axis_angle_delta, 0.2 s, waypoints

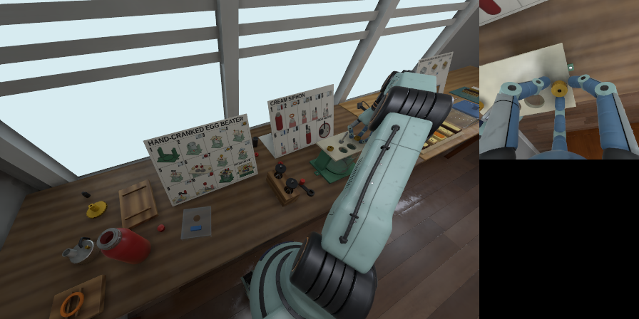R 318 -576 152, 0 0 -100, -71 -70 0, 34, tips 0 -25 146, 22 12 146, -21 14 146. Base. Head -25 50. Camera 38 177 666, 58 -27 -76, -42 -91 0

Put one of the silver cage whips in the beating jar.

position: 0.0 0.0 0.0; gripper: 3.5; thumb: 0.0 -0.1 0.1; index: 0.0 0.1 0.1; middle: -0.2 -0.1 0.0
base: 0.0 0.0 0.0
head: 0.1 0.1
